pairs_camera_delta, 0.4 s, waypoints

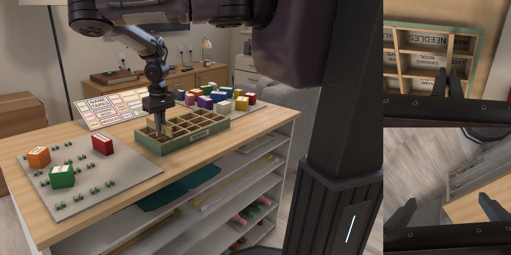R 553 -185 1133, 0 91 41, -95 13 -28, 110. L -115 -1 961, 1 91 42, -73 29 -61, 5. Base. Camera 467, 0 -91 -41

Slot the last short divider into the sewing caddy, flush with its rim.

R: position x=+0 y=+0 z=+0 | L: position x=-1 y=+5 z=+2 rotation rx=-0.1 ry=-0.3 rz=+0.6 grip=-5 | base forward=+0 left=+0 turn_left=+0.0
